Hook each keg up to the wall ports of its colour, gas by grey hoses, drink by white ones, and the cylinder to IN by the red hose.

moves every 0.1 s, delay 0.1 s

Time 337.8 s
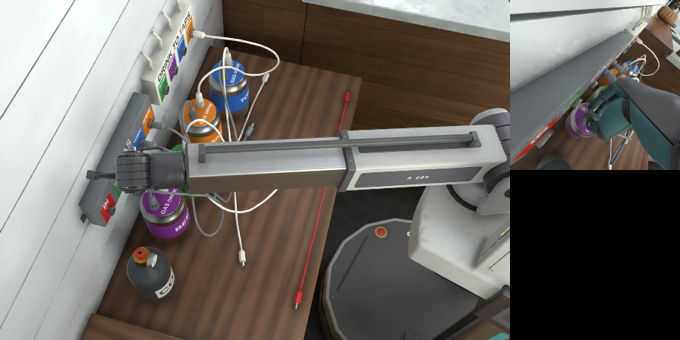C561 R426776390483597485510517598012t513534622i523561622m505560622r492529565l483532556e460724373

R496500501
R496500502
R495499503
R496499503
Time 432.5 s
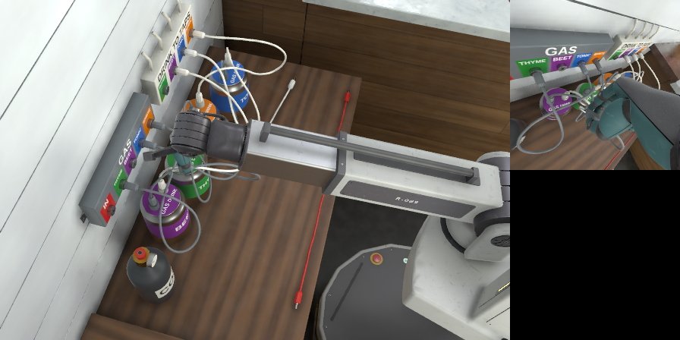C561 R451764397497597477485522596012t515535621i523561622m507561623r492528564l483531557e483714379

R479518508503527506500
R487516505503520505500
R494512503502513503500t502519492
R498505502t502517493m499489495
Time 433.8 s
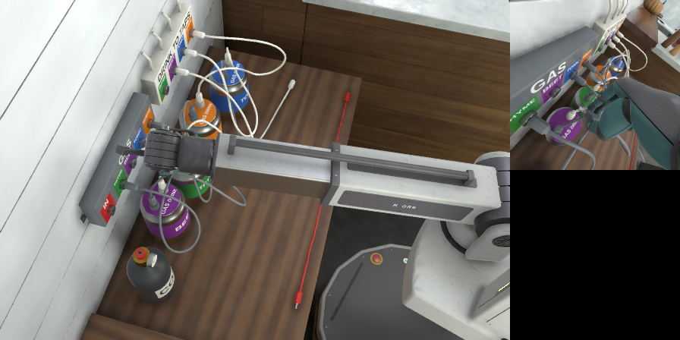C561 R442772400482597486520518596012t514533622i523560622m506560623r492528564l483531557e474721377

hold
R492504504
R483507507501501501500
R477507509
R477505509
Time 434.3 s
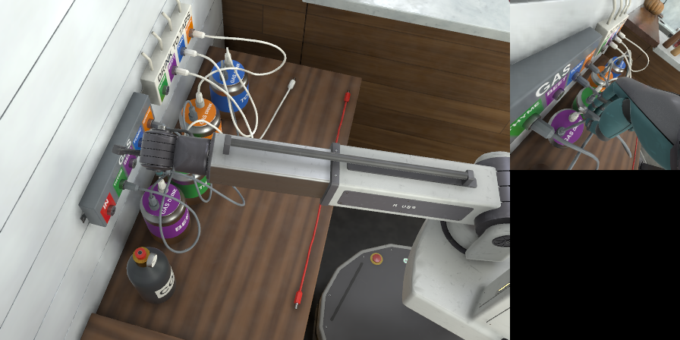C561 R437774402481597487520517596012t514533622i523560622m506560623r492528564l483531557e468723379

R483503507
R490502505
R496500503
R499500502
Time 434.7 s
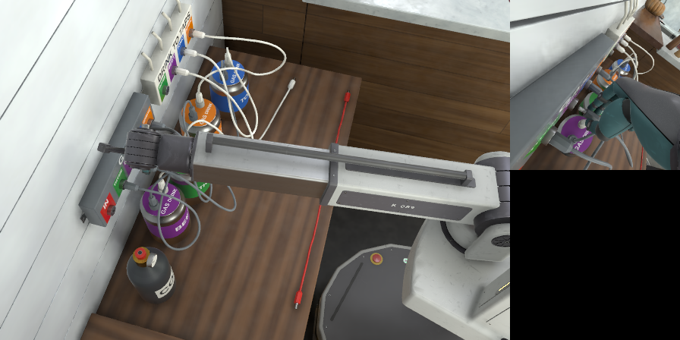C561 R431775404481597487520517596012t515533622i523560622m506560623r492528564l483531557e463724380

hold
R500500501
hold
hold
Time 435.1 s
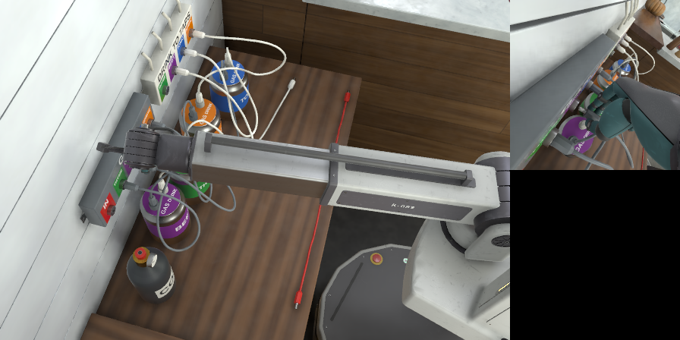C561 R431775404481597487520517596012t515533622i523560622m506560623r492528564l483531557e463724380

hold
hold
R500502502
R499503503
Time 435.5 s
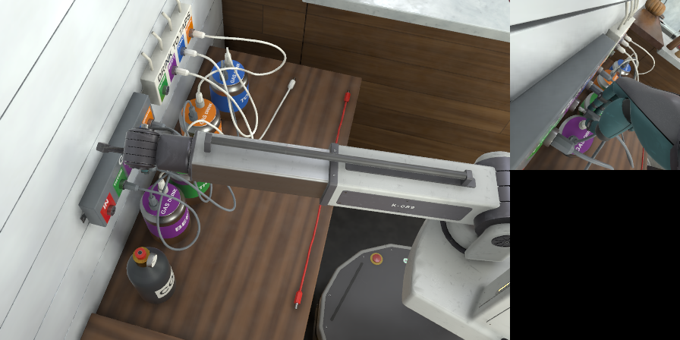C561 R431775404481597487520517596012t515533622i523560622m506560623r492528564l483531557e463724380

R497502504
R496501503
R495500502
R495500502
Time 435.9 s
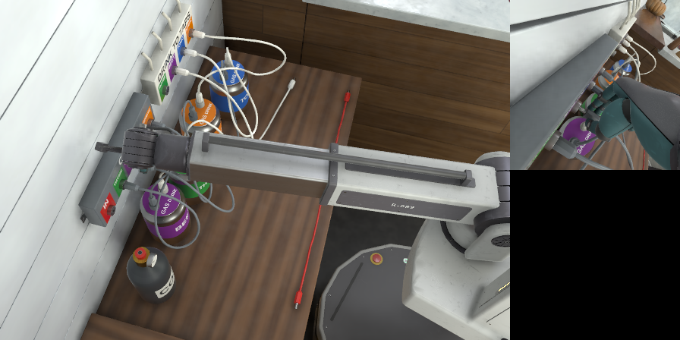C561 R429776405481597487520517596012t515533622i523560622m506560623r492528564l483531557e461725381

hold
Rt501516494
Rt502518493i499492498
Rt502520492i499491497m500491496
Rt503521491
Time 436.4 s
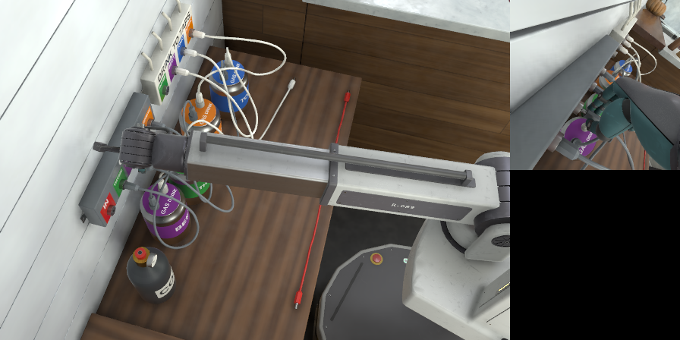C561 R429776405481597487520517596012t514533622i523560622m506560623r492528564l483531557e461725381

R496500502500501501500
R493500502
R491499502
R492499502
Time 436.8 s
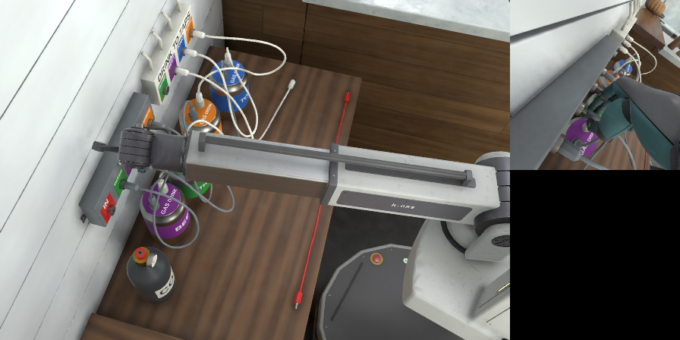C561 R427776405480597487521517596011t511534621i524560622m507561623r492528564l483531557e459725381

Rt508519492i498490497m499489495
hold
R495500501t511519493i498489497
hold
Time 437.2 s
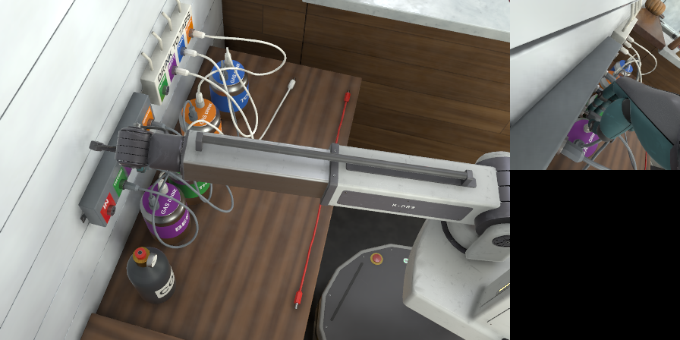C561 R427776405480597487522517596011t509535621i523560622m507561623r492528564l483531557e458725381

hold
R498501502500499503500t511520492
R500501502501499505500
R498501502501500504500
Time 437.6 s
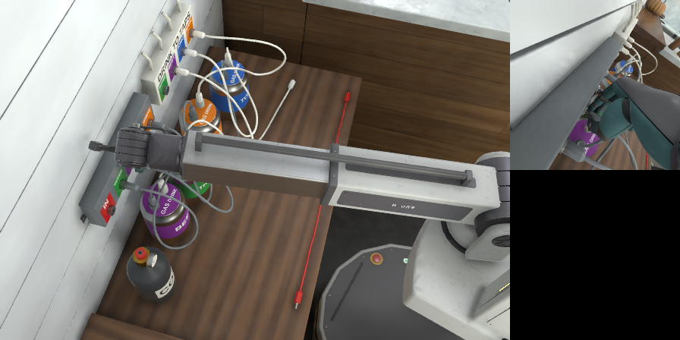C561 R426776405478597487520517596012t512534621i523560622m507560623r492528564l483531557e460725381

R495501502
R492501503
R490501503
R491501502
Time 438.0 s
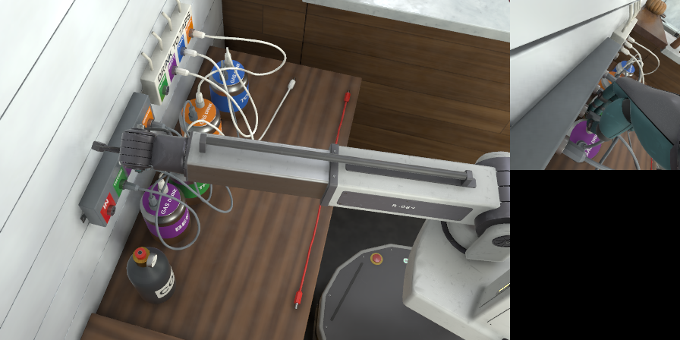C561 R426776405476596488521517596012t512534621i523560622m506560622r492528564l483531557e459725381

Rt505522491i500492498
R493501502
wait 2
R496500501t504513496i500495499m499494498r500500499
R499500501t501502500i500499500m500499500r500500499l500500501
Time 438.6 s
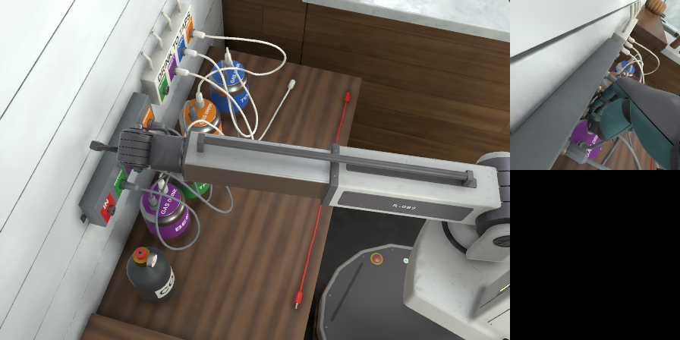C561 R425776405476596488521517596011t511534621i522560622m506560622r492528564l483531557e459725381

R500500501t500499500i500501500m500501500r499500500l499500500
R502500500r499500500l501500500
R511501497500503500500t500500499i500501500m500501499r500500499l501500500
R519502495499506499500t500500499i500501500m500501499r501500500l501500500
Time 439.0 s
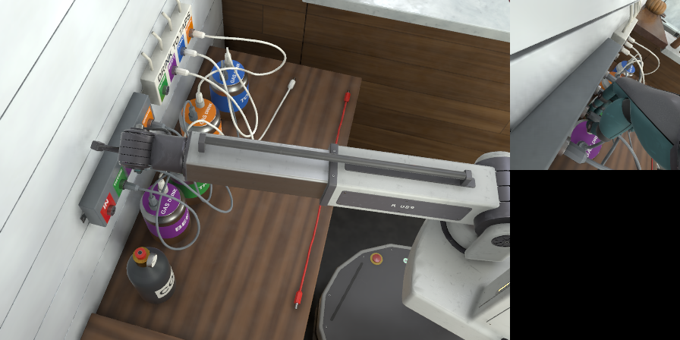C561 R426776405476596488521517596015t512531622i522562623m506561623r492528565l483531556e461725380

R515501497499505499500t500497500i500503500m500504500
R506500500500502500500t499497500i500504500m500503500
Rt501498500i500503500r499500503l500500502
R500500501t502499500i501501500m500501500r499501506l500500505
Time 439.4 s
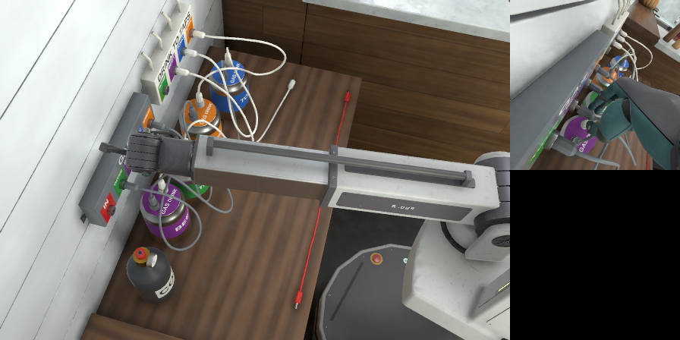C561 R431777404476596490527517595021t511529621i522565623m506565622r493528565l483531556e464726379

Rt503500500i501500500l499501510
Rt503502500i501499500m500499500r499503510l499502513
Rt502504501i501496500m500496501
Ri500496500
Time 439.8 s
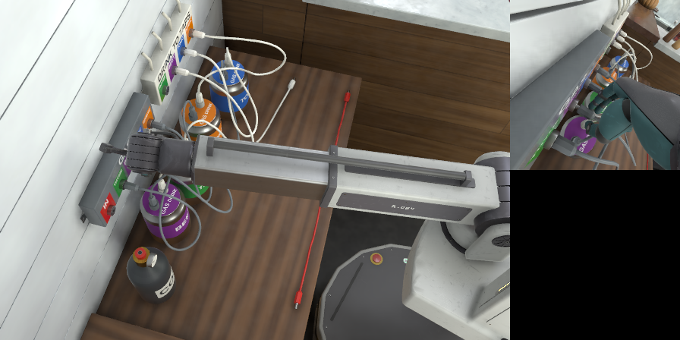C561 R431777404476596490527517595020t514530621i524565623m506565622r491530575l482531567e464726379

Rt500504500i500496499m500496500
Rt500500499i500496499m500494500
Ri500501501
Ri500503501m500495500
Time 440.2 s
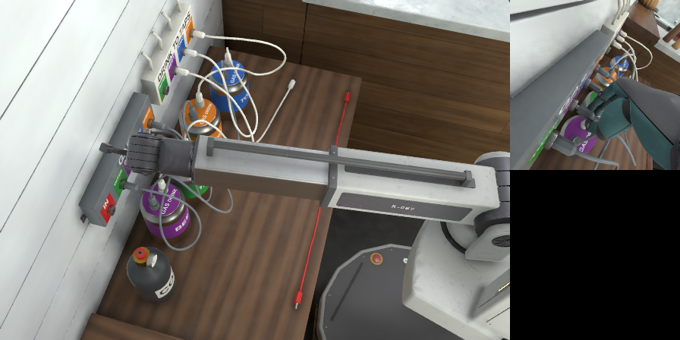C561 R431777404476596490527517595013t515531622i524561622m506558623r491532578l482532570e464726379

Rm500495500
Rt501501500i499500500m500499499
Rt502517495i499491498m499492496r500499497l501500498
Rt503524491i498486497m499489494r500499496l502499496
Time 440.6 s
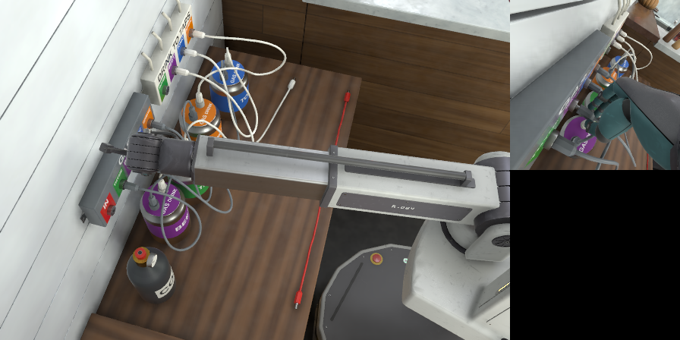C561 R431777404476596490527517595014t515531622i524564623m506555623r491532578l482532570e464726379

hold
Rt504527488i498487496m499486493r500499496l502500496
Rt505531484i498484494m498483491r500499496l502499496
Rt506534482i497482494m498482490r500499496l501499496
